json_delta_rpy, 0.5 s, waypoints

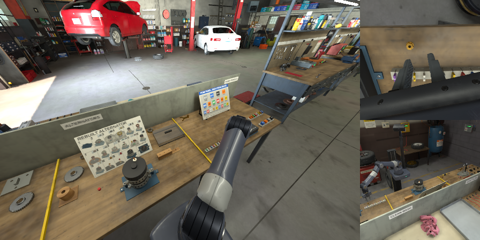R 364 -564 73, 0 1 -100, -29 96 1, 31. Base. Camera 15 108 821, 67 -39 -63, -50 -87 0

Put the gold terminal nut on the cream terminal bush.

{"arm": {"position": {"x": -5.1, "y": -23.1, "z": -29.3}, "rotation": {"roll": -0.4, "pitch": 0.3, "yaw": 1.5}}}
